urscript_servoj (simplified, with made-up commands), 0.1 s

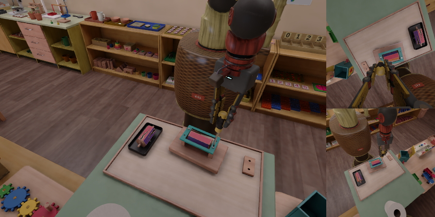R joints -19 1 41 110 0 28 -142, 426 140 938, 0 0 -100, -32 -95 0, 24. Torso joints 265. Camera 853 170 1312, -67 -36 -65, -47 88 0
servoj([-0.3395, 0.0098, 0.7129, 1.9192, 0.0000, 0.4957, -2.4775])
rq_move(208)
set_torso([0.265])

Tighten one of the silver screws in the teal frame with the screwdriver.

servoj([-0.3431, 0.0090, 0.7137, 1.9213, -0.0013, 0.4944, -2.7957])
rq_move(226)
